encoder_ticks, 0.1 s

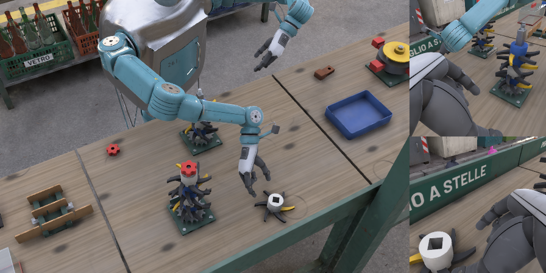R joints 110 14 -120 76 -125 85 -9, 695 -189 71, 62 4 -79, 5 -100 0, 42, tips 15 8 125, 15 86 125, 6 43 74. L joints 89 57 -61 112 122 -68 13, 419 122 225, -49 -38 -78, -61 80 0, 38, tips 15 -10 124, 15 -83 125, 6 -43 74. Torso joints 208. Base. Camera 1091 -883 1274, -43 47 -77, 74 67 0
3295,2212,688,2918,630,3014,1945,42,15,8,125,15,86,125,6,43,74,3064,2697,1356,3325,3433,1270,2200,38,15,-10,124,15,-83,125,6,-43,74,208,0,0,2048

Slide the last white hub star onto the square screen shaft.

3287,2201,688,2885,630,3001,1929,42,15,7,125,15,86,125,6,43,74,3064,2696,1356,3325,3433,1270,2200,39,15,-10,124,15,-83,125,6,-43,73,208,0,0,2048
